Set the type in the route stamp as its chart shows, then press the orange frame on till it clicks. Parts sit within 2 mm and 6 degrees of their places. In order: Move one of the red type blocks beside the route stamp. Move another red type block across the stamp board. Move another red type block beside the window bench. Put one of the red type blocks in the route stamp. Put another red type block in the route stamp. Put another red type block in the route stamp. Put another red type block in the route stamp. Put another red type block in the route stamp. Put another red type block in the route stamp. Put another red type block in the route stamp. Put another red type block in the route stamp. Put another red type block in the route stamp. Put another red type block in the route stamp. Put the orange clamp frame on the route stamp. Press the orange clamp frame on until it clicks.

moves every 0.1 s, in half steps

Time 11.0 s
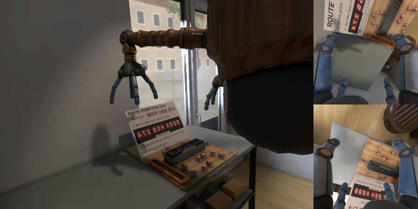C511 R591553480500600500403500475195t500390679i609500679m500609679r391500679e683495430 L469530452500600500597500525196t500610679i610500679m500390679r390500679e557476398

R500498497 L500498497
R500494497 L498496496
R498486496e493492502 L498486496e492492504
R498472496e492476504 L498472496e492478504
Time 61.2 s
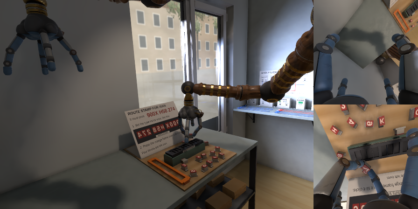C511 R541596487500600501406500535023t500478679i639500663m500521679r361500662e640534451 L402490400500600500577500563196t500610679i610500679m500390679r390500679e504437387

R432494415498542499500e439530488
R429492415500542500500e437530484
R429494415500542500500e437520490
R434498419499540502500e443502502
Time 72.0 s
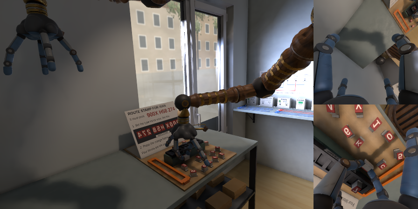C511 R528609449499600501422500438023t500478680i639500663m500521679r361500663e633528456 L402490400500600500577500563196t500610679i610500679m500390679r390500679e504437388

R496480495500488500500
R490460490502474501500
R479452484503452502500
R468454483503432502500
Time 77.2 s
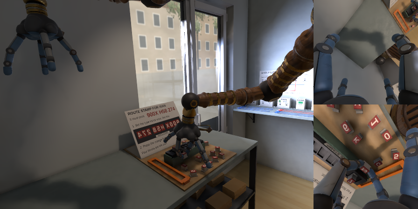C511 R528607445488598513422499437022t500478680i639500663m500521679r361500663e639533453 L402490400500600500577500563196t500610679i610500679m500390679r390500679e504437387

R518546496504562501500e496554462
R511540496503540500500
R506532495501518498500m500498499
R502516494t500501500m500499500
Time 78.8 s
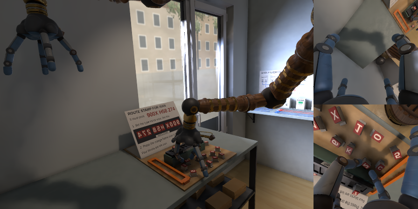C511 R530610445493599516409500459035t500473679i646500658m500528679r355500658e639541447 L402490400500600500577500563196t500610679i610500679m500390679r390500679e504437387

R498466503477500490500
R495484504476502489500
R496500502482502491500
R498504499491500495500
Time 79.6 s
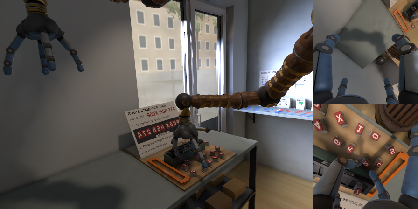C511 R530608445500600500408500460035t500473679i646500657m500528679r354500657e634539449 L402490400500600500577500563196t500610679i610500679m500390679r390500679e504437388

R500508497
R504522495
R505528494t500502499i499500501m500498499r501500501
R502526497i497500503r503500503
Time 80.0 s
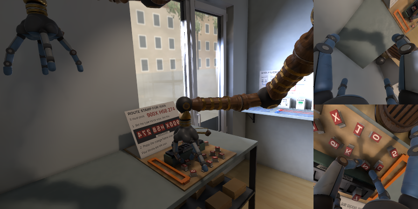C511 R530613445500600500409500460034t500474679i645500658m500527678r355500658e635540448 L402490400500600500577500563196t500610679i610500679m500390679r390500679e504437388

R500518497t500505500i501500500m500496500r499500500
Ri501500499
Rt500504501m500497501
Rt500505500m500496500
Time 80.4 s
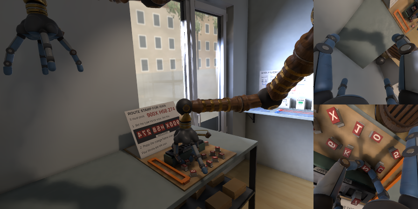C511 R530614445500600500408500460025t500478679i643500660m500524679r354500657e634541447 L402490400500600500577500563196t500610679i610500679m500390679r390500679e504437388

Rt500505500m500495500
Rt500501500m500499500
Rt500501498i503500498m500497498r502500502
Ri502500498r503500503
R500486500500506500500t500502499i500500499
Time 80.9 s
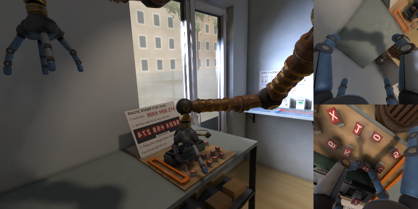C511 R530614445500600500408500460023t500480679i643500660m500522679r355500659e635541447 L402490400500600500577500563196t500610679i610500679m500390679r390500679e504437387

R499464502500516500500i498500502m500498499r502500502
R497446508500536500500i497500503e490496503
R493438512500558500500e484504498
R490438520500574500500i499500500r501500501e476512495
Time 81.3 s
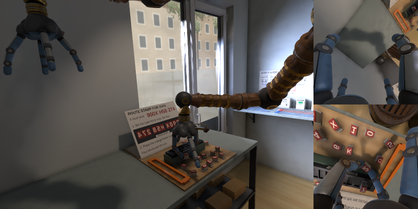C511 R530604447500600500401500485023t500480679i641500662m500522679r357500660e634541447 L402490400500600500577500563196t500610679i610500679m500390679r390500679e504436388

R486444525500580500500e474492510
R481450531500582497500e473460532
R476458535501582498500e467462530
R473470535500576500500e469470524
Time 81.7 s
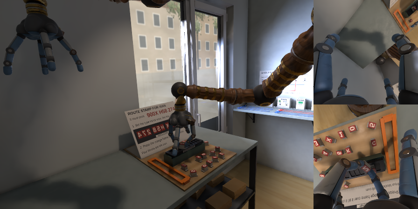C511 R526594454500600500411500546023t500480679i636500666m500522679r358500661e629537451 L402490400500600500577500563196t500610679i610500679m500390679r390500679e504436388

R472484534500568500500e470474520
R478498529500552500500e473488509
R488516516502532501500
R495528504502514501500
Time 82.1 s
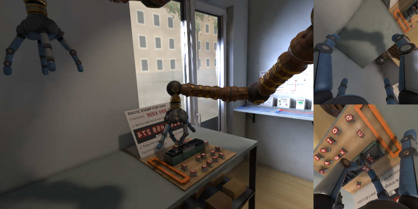C511 R521594460501600499436501577023t500480679i636500666m500523679r358500661e624535452 L402490400500600500577500563196t500610679i610500679m500390679r390500679e504437388

R498530499
R500522497
R500510497
hold
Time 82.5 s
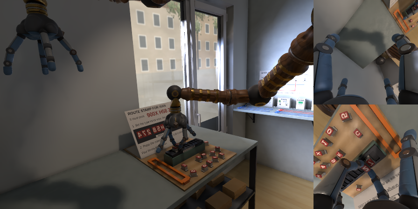C511 R521598461500600500437500578023t500480679i636500666m500523679r358500661e624537451 L402490400500600500577500563196t500610679i610500679m500390679r390500679e504437388

hold
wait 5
R501500496
hold
R501502496
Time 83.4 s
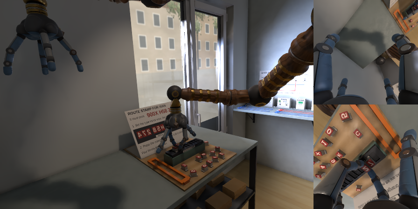C511 R521599460500600500437500578023t500480679i636500666m500523679r358500661e624537451 L402490400500600500577500563196t500610679i610500679m500390679r390500679e504437388

hold
R500502497
R500504497
R501506496500498500500
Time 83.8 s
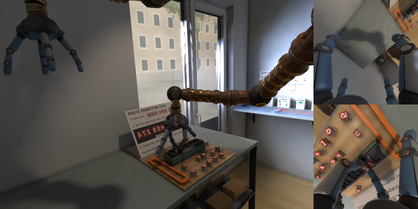C511 R521600460500600500437500578023t500480679i636500666m500522679r358500661e624538450 L402490400500600500577500563196t500610679i610500679m500390679r390500679e504437388

R502506497
R501502498
R500500497
hold
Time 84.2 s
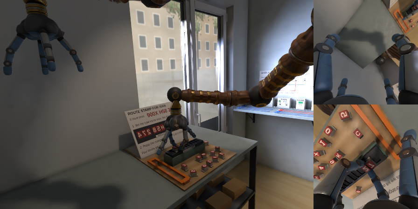C511 R521601460500600500436500577023t500480679i636500666m500523679r358500661e625538450 L402490400500600500577500563196t500610679i610500679m500390679r390500679e504437388

hold
hold
Rt500501500i503500498m500499500
Rt500499500i501500500m500499500
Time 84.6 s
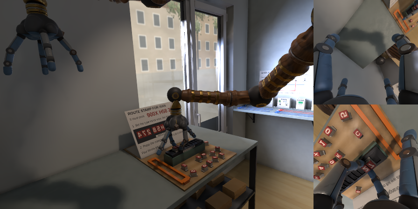C511 R521601460500600500436500577023t500480679i636500666m500523679r358500661e625538450 L402490400500600500577500563196t500610679i610500679m500390679r390500679e504437388

Rm500501500
Rt500498500m500502500
Rt500498500i498500502m500503500
Rt500497500m500503500
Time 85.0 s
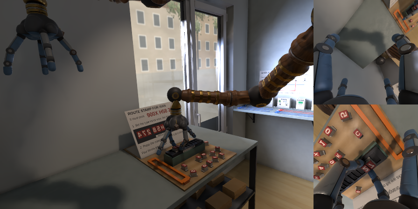C511 R521601460500600500436500577028t500477679i636500666m500525679r358500661e625538450 L402490400500600500577500563196t500610679i610500679m500390679r390500679e504437388

Rt500497500i505500496m500501500r498500498
Ri508500493r497500497
R500490497t500498500i509500493
R500472497i506500495r495500496
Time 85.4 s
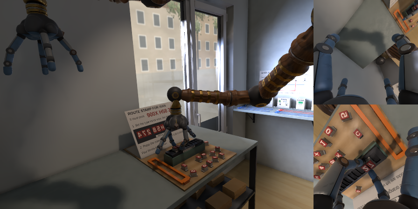C511 R521600460500600500436500577032t500474679i643500660m500526679r358500661e624538450 L402490400500600500577500563196t500610679i610500679m500390679r390500679e504437388

R510466487t500501500i504500497m500499500e504488508
R526474470e520498500
R545490451m500499500r499500499e537514488
R561506434500502500500e551522479
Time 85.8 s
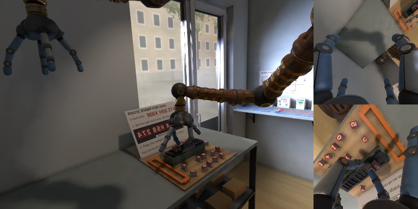C511 R528596453500600500437500577030t500475679i645500659m500525679r354500658e630538450 L402490400500600500577500563196t500610679i610500679m500390679r390500679e504437388

R567518426i501500499e563502490
R570524422e563500490
R569530427i502500498e558514477
R565534429e554524466
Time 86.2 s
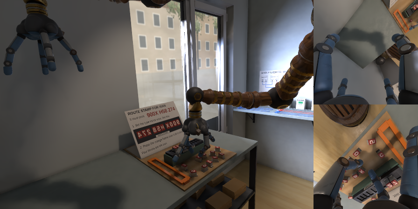C511 R543601437499600501437499578029t500475679i644500659m500525679r354500658e645541445 L402490400500600500577500563196t500610679i610500679m500390679r390500679e504437387

R551534443e542518469
R531534463e523514480
R513524483500502497500e506508492
R505510494
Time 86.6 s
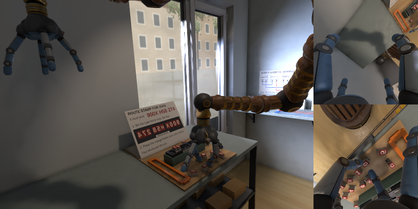C511 R549608430500600500438500578029t500475679i644500659m500525679r354500658e652544440 L402490400500600500577500563196t500610679i610500679m500390679r390500679e504437387

hold
hold
hold
R501514498
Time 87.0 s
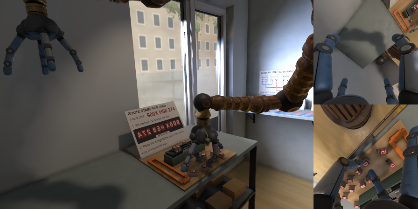C511 R549608430500600500438500578029t500475679i644500659m500525679r354500658e652544440 L402490400500600500577500563196t500610679i610500679m500390679r390500679e504437388

R501528498t500501499i502500498m500499499
R500530497t500503499i501500499m500497499r502500502
R501524496t500503500i502500498m500498500r500500499
R501514496t500505500m500496500
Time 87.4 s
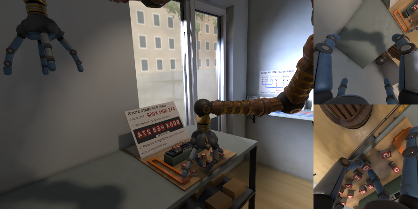C511 R549614430500600500438500578024t500478679i643500660m500523679r356500659e653546438 L402490400500600500577500563196t500610679i610500679m500390679r390500679e504437387

R500502497t500505500m500496500r499500499
Rt500505500m500495500
Rt500505500m500495500
Rt500505500m500495500
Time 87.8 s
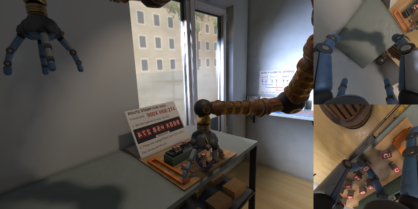C511 R549614430500600500438500578015t500484680i643500660m500518679r356500660e653546438 L402490400500600500577500563196t500610679i610500679m500390679r390500679e504437387

Rt500501499i502500498m500498499r499500498
Rt500501498i501500499m500498498r500500499
R498496499500498500500r501500500
R498482503500492500500i501500499
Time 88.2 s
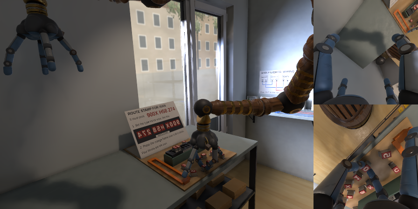C511 R549614431500600500437500577015t500483679i642500662m500518679r362500664e653546438 L402490400500600500577500563196t500610679i610500679m500390679r390500679e504437388

R496464515500484500500
R494456541500460500500
R493456568500434500500i501500499r495500496
R491462584500422500500
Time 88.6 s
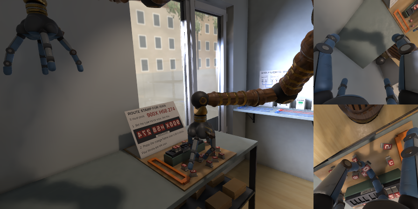C511 R548605442500600500413500549015t500483679i640500663m500518679r361500664e652536447 L402490400500600500577500563196t500610679i610500679m500390679r390500679e504437388

R491466587499418502500e490408563
R493468585499418502500
R493468585500420500500
R492470582502422501500
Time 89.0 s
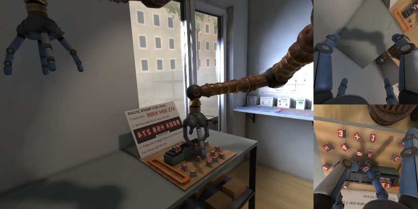C511 R546599461500600500401500490015t500483679i639500664m500518679r359500662e650517459 L402490400500600500577500563196t500610679i610500679m500390679r390500679e504437387

R493474581502424501500
R494480576500430500500
R493488568500436500500e477458520
R495502546502454501500e483474512
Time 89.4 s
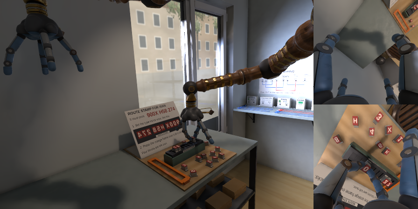C511 R544596478501600499418500442015t500483679i639500664m500518679r359500662e646505464 L402490400500600500577500563196t500610679i610500679m500390679r390500679e504437387

R497516523502476501500
R500516507502492501500
hold
hold
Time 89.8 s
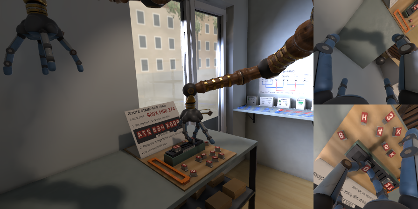C511 R544598480500600500422500437015t500483679i639500664m500518679r359500662e645505465 L402490400500600500577500563196t500610679i610500679m500390679r390500679e504437387

hold
hold
hold
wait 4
R501502498
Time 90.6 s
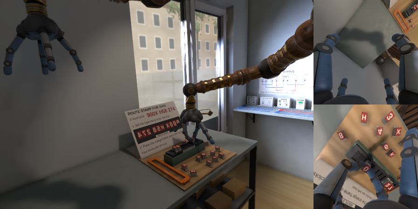C511 R544598480500600500422500437015t500483679i639500664m500518679r359500662e645505464 L402490400500600500577500563196t500610679i610500679m500390679r390500679e504437387

R501504498500502500500
hold
R500500497
R500502497
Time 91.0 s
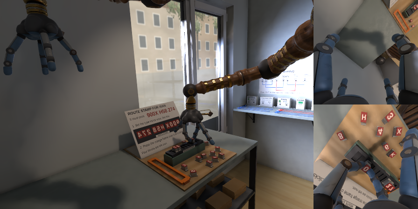C511 R544599480500600500421500438015t500483679i639500664m500518679r359500662e645506464 L402490400500600500577500563196t500610679i610500679m500390679r390500679e504437387

R500504497
R500504497
R500504497
R500504497
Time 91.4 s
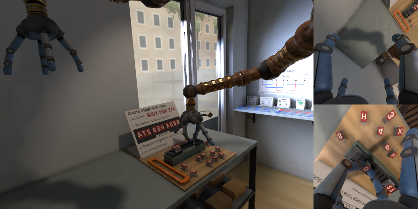C511 R544601480500600500421500438015t500483679i639500664m500518679r359500662e645507464 L402490400500600500577500563196t500610679i610500679m500390679r390500679e504437387

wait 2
Rt500501500
Rt500501500i501500499m500499500r499500500
Rt500499500i501500500m500501500
R502500497m500502500
Rt500498500i501500499m500502500
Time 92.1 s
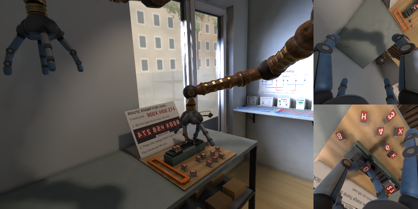C511 R545601480500600500421500438017t500482679i638500664m500520679r358500661e645507464 L402490400500600500577500563196t500610679i610500679m500390679r390500679e504437387

R500498497t500497500m500503500
Rt500497500i502500499m500502500
Ri504500496r498500498
R500494497t500497500i505500496m500502500r497500497
